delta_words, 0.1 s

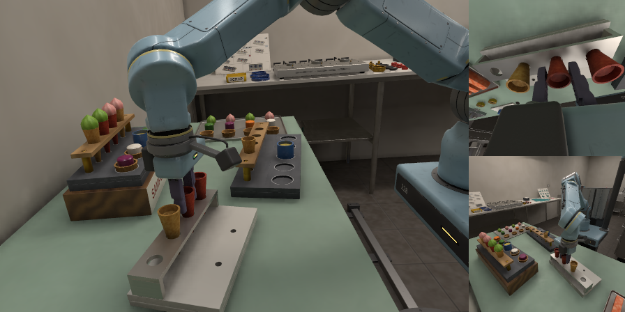R -100 244 434, 0 100 0, 25 0 97, 31. Base. Camera 1186, -3 37 93, 100 8 0

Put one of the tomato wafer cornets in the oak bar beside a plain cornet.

R up 3 close 1 B500500500
